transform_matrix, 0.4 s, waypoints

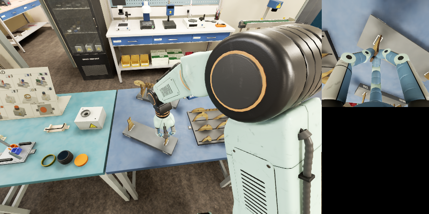R 405 122 86, -6 -11 -99, 56 82 -12, 2, tips 0 -10 147, 6 6 146, -6 6 146. Base. Camera 51 199 662, 68 -10 -73, -14 -99 0
matrix: -0.829 0.557 -0.057 0.405 0.559 0.822 -0.109 0.122 -0.014 -0.122 -0.992 0.086; gripper: 0.002; thumb: 0.000 -0.010 0.147; index: 0.006 0.006 0.146; middle: -0.006 0.006 0.146
base: 0.000 0.000 0.000

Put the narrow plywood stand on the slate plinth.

matrix: -0.824 0.564 -0.059 0.408 0.566 0.817 -0.110 0.118 -0.014 -0.124 -0.992 0.108; gripper: 0.037; thumb: 0.000 -0.029 0.146; index: 0.023 0.014 0.146; middle: -0.023 0.014 0.146
